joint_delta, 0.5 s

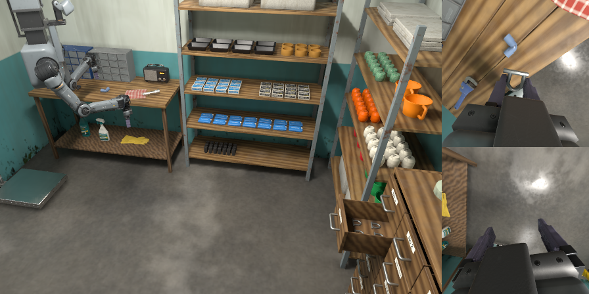R joints 19 -7 -28 65 -32 -85 61, 462 10 43, 0 0 -100, 0 -100 0, 94. L joints 0 12 58 103 2 -99 -51, 253 683 202, 4 25 -97, 17 -96 -24, 38. Torso joints 596. Base. Camera 478 -2418 1382, 25 79 -56, 95 -30 0

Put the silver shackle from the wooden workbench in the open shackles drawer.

R501500501499500500499500 L500500499501500500501462 B585455430
